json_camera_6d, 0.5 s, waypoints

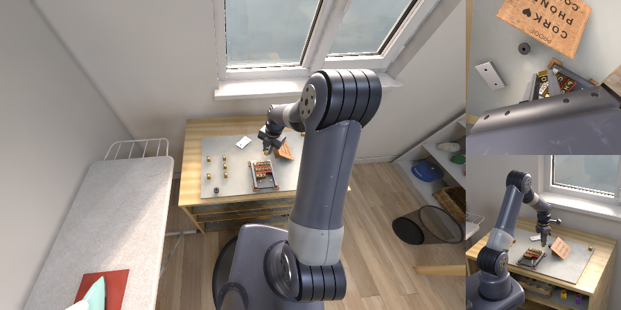R 168 -23 795, 0 57 82, 77 52 -36, 19. Base. Head 15 55. Camera 724, 0 -57 -82
{"arm": {"position": [0.168, -0.023, 0.795], "rotation": [0.634, -0.632, 0.445, 0.773, 0.521, -0.362], "gripper": 0.019}, "base": [0.000, 0.000, 0.000], "head": [0.260, 0.958]}

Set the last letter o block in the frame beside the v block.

{"arm": {"position": [0.170, 0.063, 0.731], "rotation": [0.991, -0.110, 0.075, 0.133, 0.809, -0.572], "gripper": 0.010}, "base": [0.000, 0.000, 0.000], "head": [0.260, 0.959]}
